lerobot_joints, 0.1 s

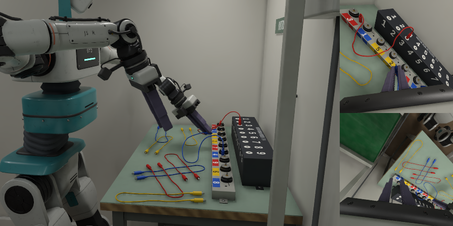R joints 114 71 -104 128 90 -70 29, 438 -236 1031, 37 20 -91, -48 87 0, 26. L joints 70 62 -95 115 27 -59 -48, 554 291 865, 68 5 -73, 62 -57 54, 11. Torso joints 378. Base. Camera 551 -1053 1251, -12 97 -22, 99 12 1
{"right_j1.pos": 114.5, "right_j2.pos": 71.0, "right_j3.pos": -103.8, "right_j4.pos": 128.3, "right_j5.pos": 89.8, "right_j6.pos": -70.4, "right_j7.pos": 29.4, "right_grip.pos": 21, "left_j1.pos": 69.7, "left_j2.pos": 61.7, "left_j3.pos": -94.8, "left_j4.pos": 114.9, "left_j5.pos": 26.8, "left_j6.pos": -58.5, "left_j7.pos": -48.3, "left_grip.pos": 8, "t1.pos": 378.2, "forward.pos": 0.0, "left.pos": 0.0, "turn_left.pos": 0.0}

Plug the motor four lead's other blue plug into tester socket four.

{"right_j1.pos": 114.5, "right_j2.pos": 71.0, "right_j3.pos": -103.8, "right_j4.pos": 128.2, "right_j5.pos": 89.9, "right_j6.pos": -70.5, "right_j7.pos": 29.4, "right_grip.pos": 21, "left_j1.pos": 70.3, "left_j2.pos": 61.2, "left_j3.pos": -90.5, "left_j4.pos": 113.0, "left_j5.pos": 31.3, "left_j6.pos": -58.6, "left_j7.pos": -30.5, "left_grip.pos": 0, "t1.pos": 377.5, "forward.pos": 0.0, "left.pos": -0.1, "turn_left.pos": 0.0}
